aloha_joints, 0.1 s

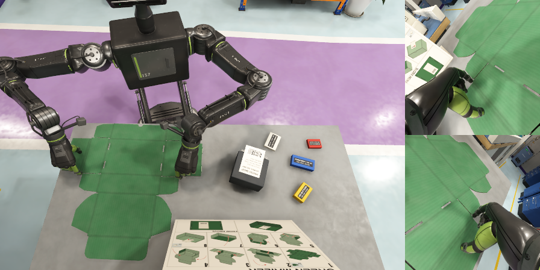R joints 53 93 -51 127 74 -68 41, 380 -374 820, -13 0 -99, 99 -3 -13, 50, tips 15 3 125, 16 91 125, 6 44 75, -10 40 66, -21 39 60. L joints 91 28 -88 99 72 -70 42, 500 24 820, -12 7 -99, -84 53 14, 48, tips 15 -3 125, 16 -90 125, 6 -44 75, -10 -40 67, -22 -39 60. Torso joints 254. Base. Camera 803 5 1657, -45 13 -89, 25 97 2
[1.585, 0.485, -1.537, 1.724, 1.264, -1.218, 0.727, 0.50, 0.015, -0.003, 0.125, 0.016, -0.090, 0.125, 0.006, -0.044, 0.075, -0.010, -0.040, 0.067, -0.022, -0.039, 0.060, 0.932, 1.614, -0.891, 2.216, 1.288, -1.181, 0.707, 0.52, 0.015, 0.003, 0.125, 0.016, 0.091, 0.125, 0.006, 0.044, 0.075, -0.010, 0.040, 0.066, -0.021, 0.039, 0.060, 0.254, 0.000, 0.000, 0.000]

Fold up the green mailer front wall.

[1.598, 0.523, -1.547, 1.840, 1.252, -1.252, 0.832, 0.50, 0.015, -0.003, 0.125, 0.016, -0.088, 0.125, 0.006, -0.044, 0.075, -0.010, -0.040, 0.067, -0.021, -0.038, 0.059, 0.982, 1.669, -0.961, 2.254, 1.325, -1.142, 0.670, 0.50, 0.015, 0.003, 0.125, 0.016, 0.087, 0.126, 0.006, 0.043, 0.074, -0.010, 0.040, 0.066, -0.021, 0.039, 0.059, 0.253, 0.000, 0.000, 0.000]
